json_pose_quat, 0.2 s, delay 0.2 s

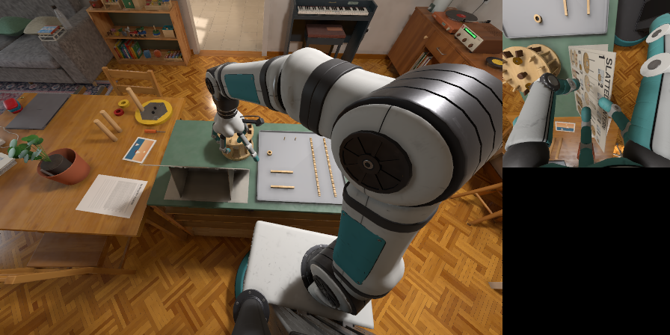R 410 358 341, 1 1 -100, -68 74 0, 44, tips 0 -30 146, 112 -37 129, 18 24 147, -18 24 147, -111 -36 131. Base. Camera 8 203 876, 50 10 -86, 20 -98 0
{"arm": {"position": [0.410, 0.358, 0.341], "rotation": [0.007, -0.363, 0.932, 0.002], "gripper": 0.044, "thumb": [0.000, -0.030, 0.146], "index": [0.112, -0.037, 0.129], "middle": [0.018, 0.024, 0.147], "ring": [-0.018, 0.024, 0.147], "little": [-0.111, -0.036, 0.131]}, "base": [0.000, 0.000, 0.000]}

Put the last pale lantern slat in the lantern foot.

{"arm": {"position": [0.345, 0.349, 0.344], "rotation": [-0.002, -0.414, 0.910, 0.002], "middle": [0.018, 0.025, 0.147], "little": [-0.114, -0.037, 0.128]}}
